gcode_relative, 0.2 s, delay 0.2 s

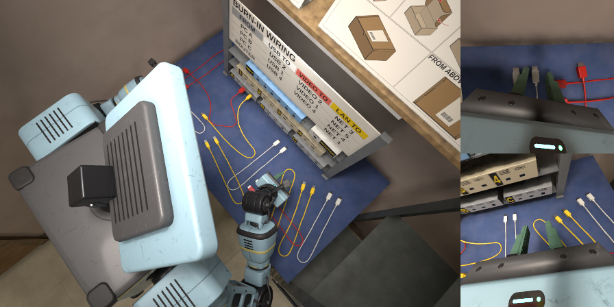R 454 -203 144, 76 -1 -65, 1 -100 2, 33. L 385 474 39, 14 49 -86, 96 -27 1, 34. Base. Camera 168 -220 1166, 19 21 -96, 76 -65 0

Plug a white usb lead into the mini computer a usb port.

T2 G91 G1 X0.2 Y0.6 Z-5.8
